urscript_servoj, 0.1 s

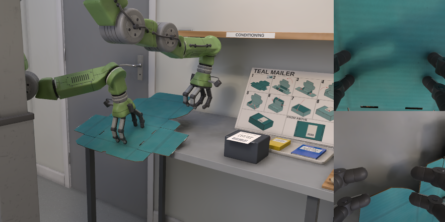R joints 4 42 26 21 147 120 -38, 636 -201 914, -12 14 -98, -99 9 14, 49, tips 18 -32 132, 18 32 131, -18 32 131, -18 -32 131. L joints -41 -8 16 95 133 105 8, 427 -28 825, 36 0 -93, 93 2 36, 98, tips 18 57 147, 18 -57 146, -18 -57 146, -18 56 147. Torso joints 768. Base. Camera -557 -908 1211, 79 57 -22, 58 -81 2
servoj([0.0633, 0.7386, 0.4524, 0.3701, 2.5587, 2.0900, -0.6700]) # right
rq_move(157) # right
set_thumb([0.018, -0.032, 0.132]) # right
set_index([0.018, 0.032, 0.131]) # right
set_middle([-0.018, 0.032, 0.131]) # right
set_ring([-0.018, -0.032, 0.131]) # right
servoj([-0.7211, -0.1450, 0.2832, 1.6608, 2.3221, 1.8367, 0.1364]) # left
rq_move(57) # left
set_thumb([0.018, 0.057, 0.147]) # left
set_index([0.018, -0.057, 0.146]) # left
set_middle([-0.018, -0.057, 0.146]) # left
set_ring([-0.018, 0.056, 0.147]) # left
set_torso([0.768])
set_base([0.000, 0.000, 0.0000])

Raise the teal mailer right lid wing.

servoj([0.0588, 0.7496, 0.4426, 0.3673, 2.5615, 2.0869, -0.6638]) # right
rq_move(155) # right
set_index([0.018, 0.033, 0.131]) # right
set_middle([-0.018, 0.033, 0.131]) # right
set_ring([-0.018, -0.033, 0.131]) # right
servoj([-0.7820, -0.1997, 0.2500, 1.7119, 2.2845, 1.6931, 0.2775]) # left
rq_move(58) # left
set_thumb([0.018, 0.056, 0.147]) # left
set_index([0.018, -0.056, 0.147]) # left
set_middle([-0.018, -0.056, 0.147]) # left
set_ring([-0.018, 0.054, 0.147]) # left
set_base([0.000, 0.000, 0.0001])
